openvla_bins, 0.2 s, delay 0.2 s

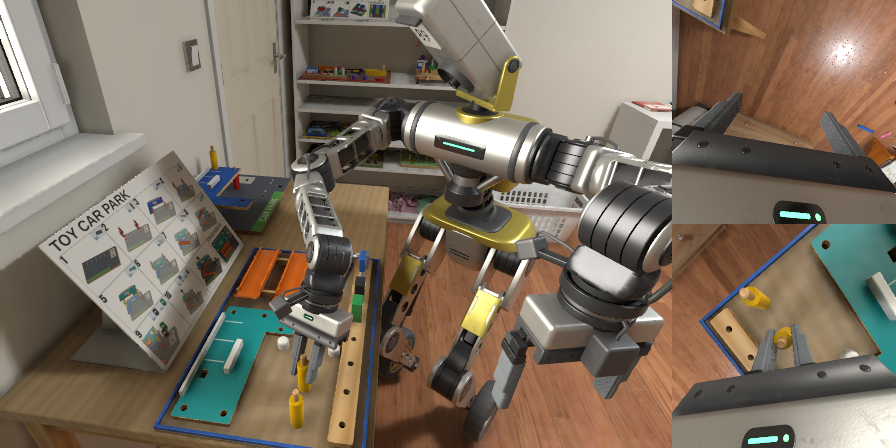R -54 248 668, -21 96 20, -85 -28 45, 21. L 238 180 432, -2 86 52, 99 -4 11, 110. Base. Camera 613, 2 -86 -51

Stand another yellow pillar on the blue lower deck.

115 102 147 128 134 130 0 128 128 128 128 128 128 255 128 128 128
